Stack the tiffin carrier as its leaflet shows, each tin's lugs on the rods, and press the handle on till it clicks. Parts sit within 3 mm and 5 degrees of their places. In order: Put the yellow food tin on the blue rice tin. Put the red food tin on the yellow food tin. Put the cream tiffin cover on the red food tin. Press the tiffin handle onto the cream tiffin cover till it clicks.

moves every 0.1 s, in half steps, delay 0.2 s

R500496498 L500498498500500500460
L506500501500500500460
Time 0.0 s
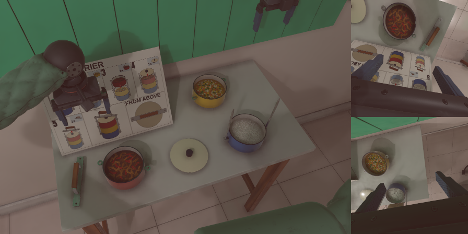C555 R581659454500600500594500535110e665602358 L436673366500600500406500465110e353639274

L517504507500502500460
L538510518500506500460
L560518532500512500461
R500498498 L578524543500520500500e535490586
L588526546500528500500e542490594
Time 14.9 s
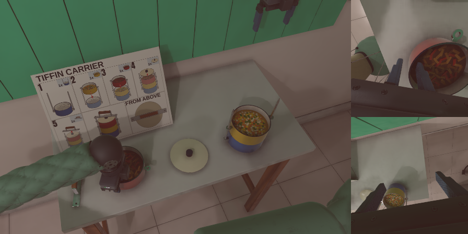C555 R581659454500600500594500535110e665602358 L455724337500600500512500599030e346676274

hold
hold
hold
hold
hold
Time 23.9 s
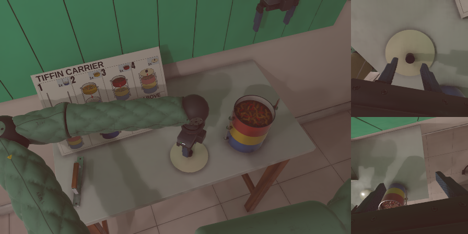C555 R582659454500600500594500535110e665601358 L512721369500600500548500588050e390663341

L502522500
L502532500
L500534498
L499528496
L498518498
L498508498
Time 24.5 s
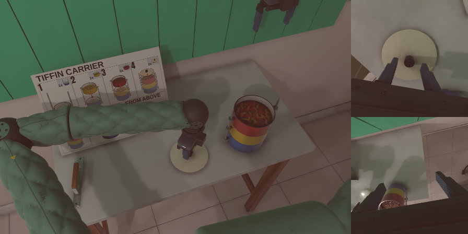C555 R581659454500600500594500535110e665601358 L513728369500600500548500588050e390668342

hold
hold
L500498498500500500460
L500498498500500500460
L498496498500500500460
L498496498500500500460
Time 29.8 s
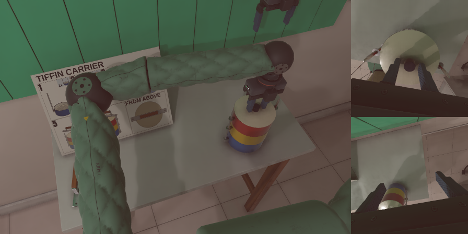C555 R582659454500600500594500535110e665601358 L565690389499600500596500529040e443648365

L487444494500498500540
L472432487500496500540e482474487
L441440479500488500540e451478478
L410460470500480500529e420488469
L392484467500474500500e403500463
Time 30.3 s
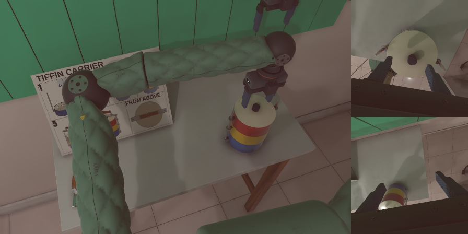C555 R582659454500600500594500535110e665601358 L561678387499600501595500531091e437642362

L390498465500472500500e399506458
L394508465498470500500e402514456
L392514465498468500500e400518452
L394518465498470500500e403520448
L394520465500470500500
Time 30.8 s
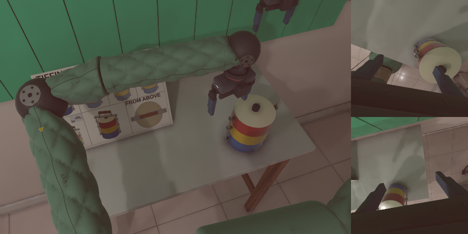C555 R581659454500600500594500535110e665601358 L533677379500600500584500554110e410642349

L390522465500470502500
L392524465500470502500
L396526466498470500500e414526430
L396528468498470500500e415528424
L394528467500470500500e418530418
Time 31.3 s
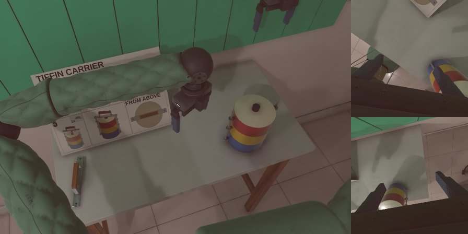C555 R581659454500600500594500535110e665601358 L505683371500600500566500575110e384647331

L394530465500470500500e418534412
L398528466500470500500
L394532465500468502500
L396534468500468502500
L398534468498470500500e440538402
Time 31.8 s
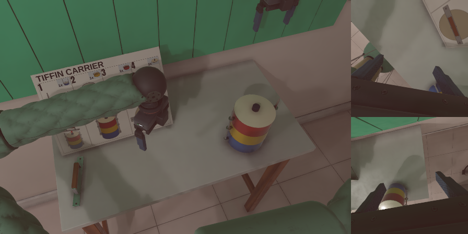C555 R581659454500600500594500535110e665602358 L478692362500600500543500590110e363655307

L396536468500470500500e444536394
L396536466500470500500e450538393
L398536466500470500500e456540394
L398538468500470500500e462540393
L400540468500470502500e471536398
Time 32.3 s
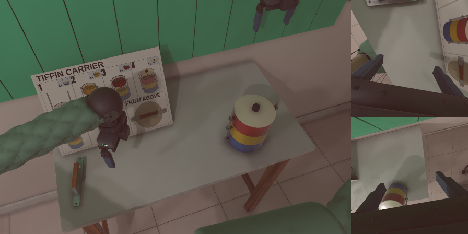C555 R581659454500600500594500535110e666602358 L450702354501600500516500599110e348664278

L400540468500472502500
L408538469500478500500
L417538473500484500500
L440532481500490502500
L467520489
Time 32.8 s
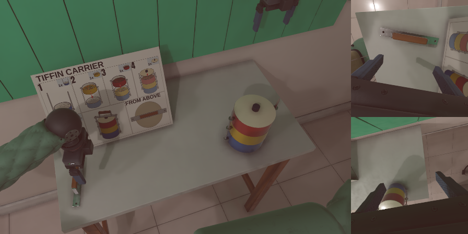C555 R581659454500600500594500535110e665602358 L425713346501600500492500600110e342674250

L486510496
L496500497500500500500
hold
L502496498
hold
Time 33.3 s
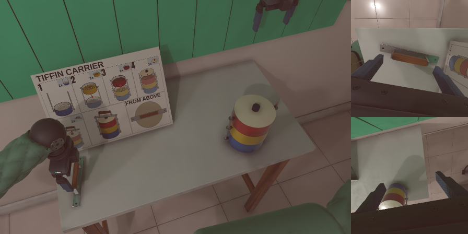C555 R581659454500600500594500535110e665602358 L418717344501600500489500599110e341676245

hold
L502498500
L504498501
hold
hold
hold
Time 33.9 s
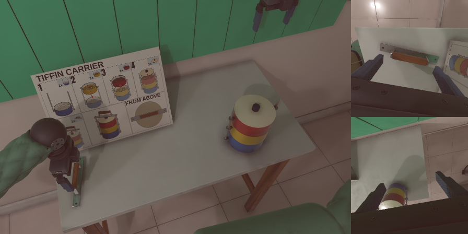C555 R581659454500600500594500535110e665602358 L418717345500600500489500599110e341676246

L500508500
L500520500
L502534500502500500500e499508504
L502544500e499510504
L500544498
L500538498
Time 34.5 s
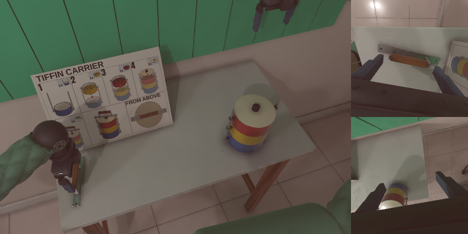C555 R581659454500600500594500535110e665602358 L418723345500600500489500599110e341677245

L502528498
L502518498
hold
L500500498
L500498498500500500460
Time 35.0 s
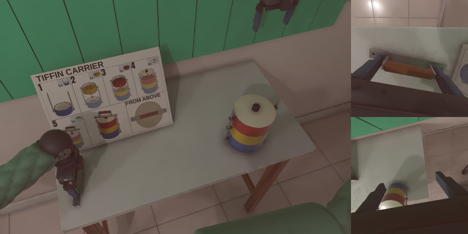C555 R581659454500600500594500535110e665602358 L418731345500600500489500599110e341680245

L500498498500500500460
L500498498500500500460
L500498498500500500460
L500494498500500500490
L500482498500500500490
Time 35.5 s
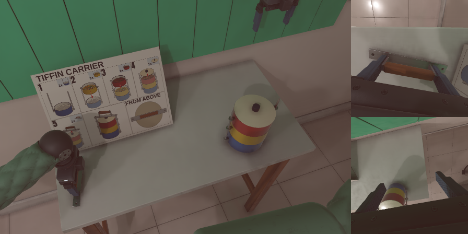C555 R581659454500600500594500535110e665602358 L418731345500600500489500599098e341680245

L504466501500502500490
L519440505500504500500
L539420510500508500500e505468549
L562414516500516502500
L579418522500524502500
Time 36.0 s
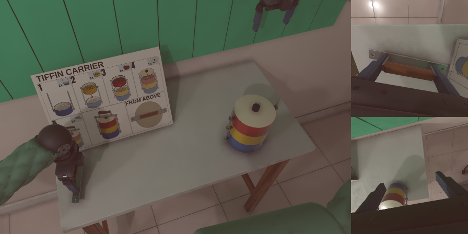C555 R581659454500600500594500535110e665602358 L422721346501600500492500600098e342676250

L589428526500528500500
L595434527500530498500e528458610
L597440527500530498500
L597444527500528500500
L599448527500528500500
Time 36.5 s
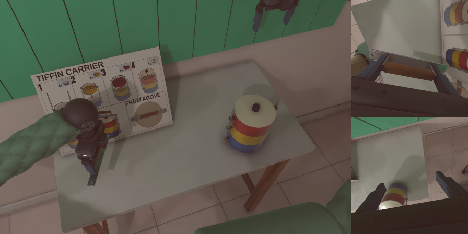C555 R581659454500600500594500535110e665602358 L445702353500600500517500599098e347665276

L605450528500530500500e553460615
L603454528500530500500e558462610
L601454528500530498500e563468605
L601456528500530498500e567472602
L601458528502528498500e572470596
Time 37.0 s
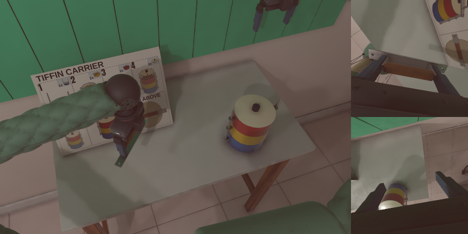C555 R582659454500600500594500535110e665602358 L472690361500600500543500590098e362654305

L603462528502528500500
L603464528500530500500
L607464531500530498500e587482590
L603466530500530498500e587482580
L605466528502530500500e593484579
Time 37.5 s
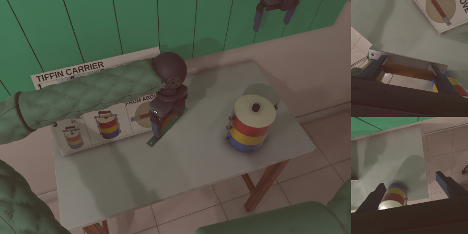C555 R582659454500600500594500535110e665601358 L500680370500600500565500576098e383645329

L607468529502530500500e598484576
L605472528500528498500e596490570
L607474531500530498500e599494566
L609478531502530498500e606498563
L609482531502530500500e608500559
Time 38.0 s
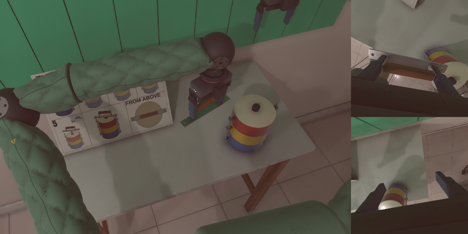C555 R582659454500600500594500535110e665601358 L528673378500600500584500555098e409640348

L611486529502530500500e609504555
L609492529500528498500e608508549
L601506528500522498500e599514542
L587518526502516498500e586516534
L556526515
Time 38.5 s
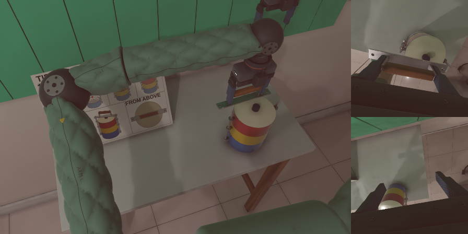C555 R582659454500600500594500535110e665601358 L557671387500600499595500532098e436639360

L527524506
L504514501
L498504498500500500500
hold
hold
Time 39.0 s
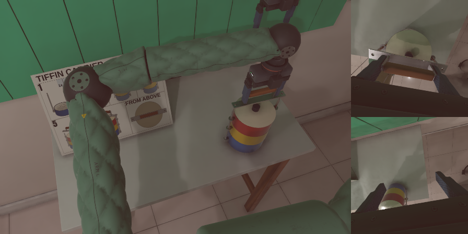C555 R581659454500600500594500535110e665601358 L565677389500600500596500529098e443641363

hold
hold
L496494497
L495494495
hold
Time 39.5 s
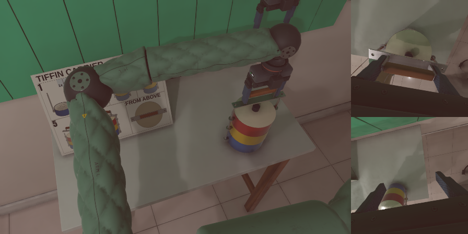C555 R582659454500600500594500535110e665601358 L565677389500600500596500529098e444641363

hold
hold
L499502496
L499508496500502500500
L497510495
L499510496
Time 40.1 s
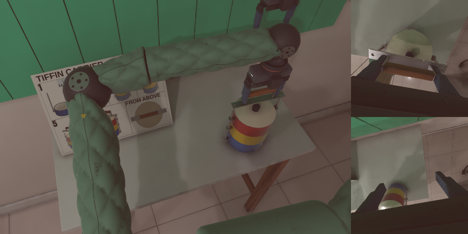C555 R582659454500600500594500535110e665601358 L565677389500600500596500529098e443642363

L499510496
L499512496
L499512496
L499512496
L498510498
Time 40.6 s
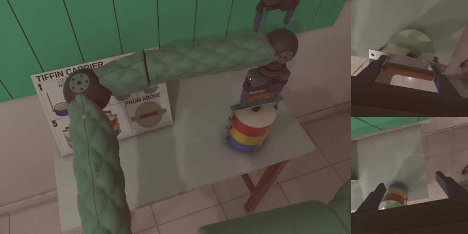C555 R582659454500600500594500535110e665601358 L565681389500600500596500528098e443644364

L498510498
L498512498
L498518498
L498524498
L498528498
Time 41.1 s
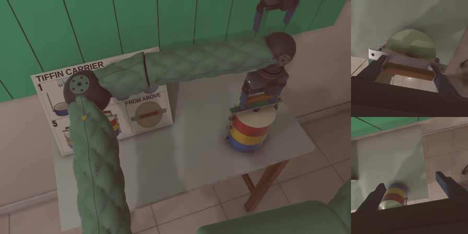C555 R581659454500600500594500535110e665601358 L565683389500600500596500528098e442645364

hold
hold
L499522496
hold
L499520496
L499512496
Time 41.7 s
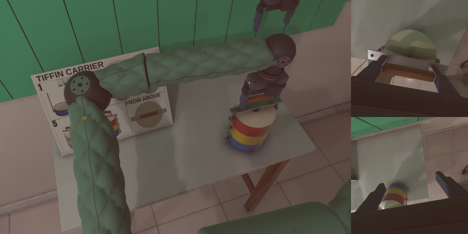C555 R581659454500600500594500535110e665601358 L565684389500600501596500528098e443646364

L499506496e502506502
L499498496e504504503
L499490496e504504503
Le504504503
hold
hold
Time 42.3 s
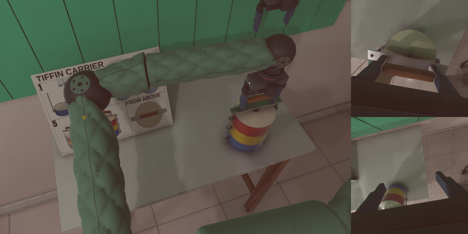C555 R582659454500600500594500535110e665601358 L565684389500600501596500528098e442645364

hold
L499492496
L499496496498500500513
hold
hold
hold
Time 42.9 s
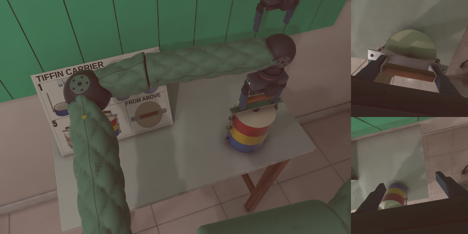C555 R582659454500600500594500535110e665601358 L565684388500600500596500528110e442645364

hold
L498488498
L498474498
L498454498
L496440497e509478495
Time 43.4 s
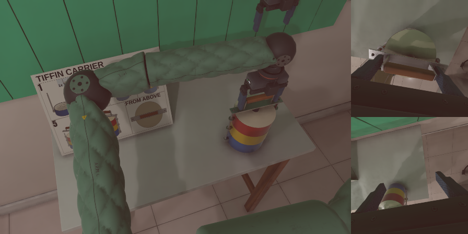C555 R582659454500600500594500535110e665601358 L565682389500600500596500528110e443644364

L482434497e496474489
L462440498e478480486
L435448502e454484481
L417452503e435458462
L409458502e430460457
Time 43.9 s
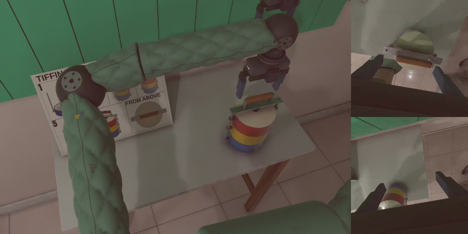C555 R582659454500600500594500535110e665601358 L557667389500600500596500528110e437637360

L407458502e433482463
L415466503e439504474
L425472502e449506478
L445480502e463498480
L462486500e476490482
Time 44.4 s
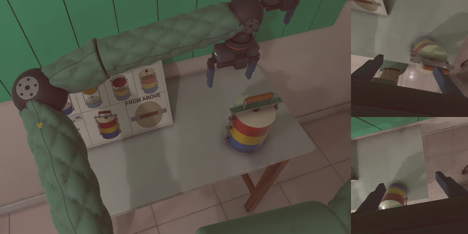C555 R582659454500600500594500535110e665601358 L535658390500600500596500528110e419630349

Le493492493
L494496497
hold
hold
hold
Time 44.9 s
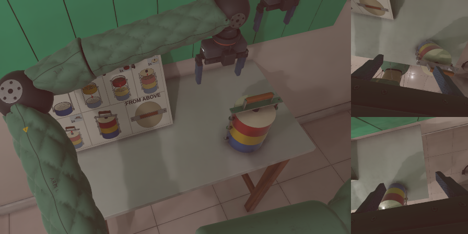C555 R582659454500600500594500535110e665601358 L530657391500600500596500528110e415628346

hold
L499496496
hold
hold
hold
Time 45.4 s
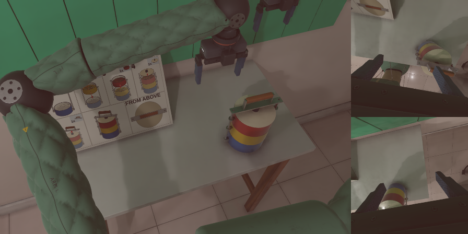C555 R581659454500600500594500535110e665601358 L530656391500600500596500528110e415628346

hold
hold
hold
hold
hold
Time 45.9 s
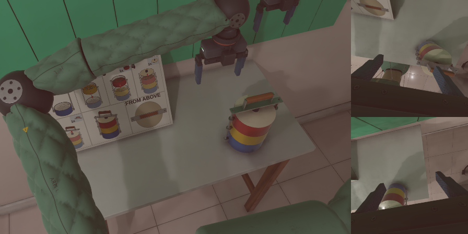C555 R582659454500600500594500535110e665601358 L530657391500600500596500528110e415628346

done
